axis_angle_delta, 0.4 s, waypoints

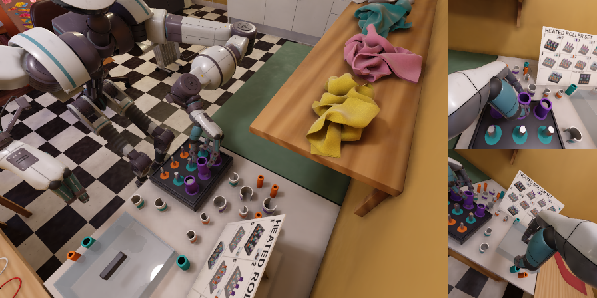R 489 -456 243, 1 -1 -100, 100 0 1, 29, tips 21 24 153, 22 91 155, 9 55 92. L 667 -152 125, 10 -63 -77, -99 -17 1, 19, tips 21 -30 153, 23 -82 155, 9 -56 79. Base. Camera 960 -480 722, -33 53 -78, 87 50 -3

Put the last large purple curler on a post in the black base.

right position: 0.0 0.0 0.0; gripper: 2.9; thumb: 0.0 -0.1 0.0; index: 0.0 0.0 0.0; middle: 0.0 0.0 0.0
left position: 0.0 0.0 -2.3; gripper: 0.4; thumb: 0.2 -1.2 -0.2; index: 0.2 1.2 -0.3; middle: 0.0 0.0 0.0
base: 0.0 0.0 0.0
